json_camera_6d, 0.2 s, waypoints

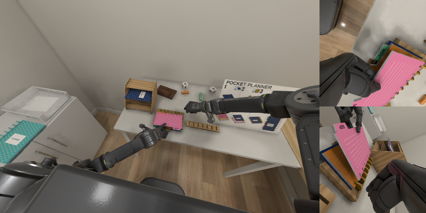R 184 36 699, -7 31 95, -97 -26 1, 0, tips 18 37 68, 14 40 104, 5 36 63, -8 34 55, -19 32 50. L 31 116 662, 53 -56 64, 0 -75 -66, 0, tips 13 -33 104, 19 -45 105, 6 -44 105, -8 -35 48, -18 -35 44. Base. Camera 1466, 0 -63 -78
{"right": {"position": [0.184, 0.036, 0.699], "rotation": [-0.246, 0.915, -0.321, -0.966, -0.257, 0.010], "gripper": 0.000, "thumb": [0.018, 0.037, 0.068], "index": [0.014, 0.040, 0.104], "middle": [0.005, 0.036, 0.063], "ring": [-0.008, 0.034, 0.055], "little": [-0.019, 0.032, 0.050]}, "left": {"position": [0.031, 0.116, 0.662], "rotation": [-0.851, -0.344, 0.397, -0.002, -0.754, -0.657], "gripper": 0.000, "thumb": [0.013, -0.033, 0.104], "index": [0.019, -0.045, 0.105], "middle": [0.006, -0.044, 0.105], "ring": [-0.008, -0.035, 0.048], "little": [-0.018, -0.035, 0.044]}, "base": [0.000, 0.000, 0.000]}

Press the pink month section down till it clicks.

{"right": {"position": [0.166, 0.035, 0.702], "rotation": [-0.246, 0.915, -0.321, -0.966, -0.257, 0.010], "gripper": 0.000, "thumb": [0.019, 0.037, 0.067], "index": [0.014, 0.040, 0.105], "middle": [0.005, 0.037, 0.063], "ring": [-0.008, 0.034, 0.055], "little": [-0.019, 0.033, 0.051]}, "left": {"position": [0.033, 0.115, 0.674], "rotation": [-0.837, -0.372, 0.400, 0.066, -0.796, -0.602], "gripper": 0.000, "thumb": [0.015, -0.051, 0.096], "index": [0.018, -0.036, 0.101], "middle": [0.005, -0.037, 0.101], "ring": [-0.008, -0.035, 0.047], "little": [-0.018, -0.035, 0.044]}, "base": [0.000, 0.000, 0.000]}
